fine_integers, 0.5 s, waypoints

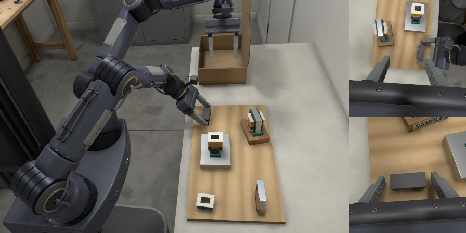R 442 272 42, 66 -5 -75, -7 -100 0, 87. L 507 328 266, 3 -47 -88, -100 -5 0, 68. Camera 534 -593 850, -18 71 -68, 98 14 -11
44209,27175,4186,29101,-937,11072,8748,50671,32753,26559,19992,-19076,5025,6829

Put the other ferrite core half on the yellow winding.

44288,27180,4064,29174,-1046,10944,5148,50665,32737,26571,19993,-19078,5027,6829
